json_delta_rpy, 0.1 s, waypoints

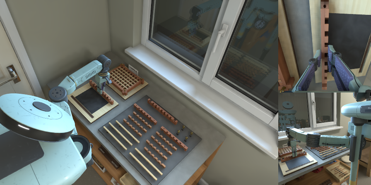R 592 461 56, -16 2 -99, -98 -14 16, 15. Base. Camera 141 -542 1250, 41 52 -75, 81 -58 4

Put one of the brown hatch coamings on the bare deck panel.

{"arm": {"position": {"x": -0.2, "y": -0.2, "z": -1.4}, "rotation": {"roll": 0.4, "pitch": -3.6, "yaw": -0.1}, "grip": 0.00}, "base": {"forward": 0.7, "left": -0.1, "turn_left": 0.0}}
